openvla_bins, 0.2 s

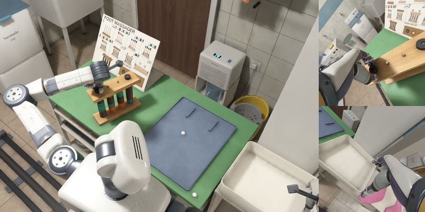R 482 311 938, 0 65 76, 48 -67 57, 96, tips 15 -12 123, 21 106 124, 4 106 125, -13 107 122, -28 104 102. L -287 -80 1337, 0 64 77, 63 59 -50, 33, tips 15 -23 124, 24 -71 126, 6 -71 125, -10 -40 66, -21 -39 59. Base. Camera 1186, 0 -65 -76

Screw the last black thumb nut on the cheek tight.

128 128 128 128 128 128 255 128 128 128 128 128 128 128 128 128 128 128 128 128 128 128 128 128 128 128 128 128 85 128 126 128 128 130 128 128 129 128 128 128 128 128 128 128 128 128 128
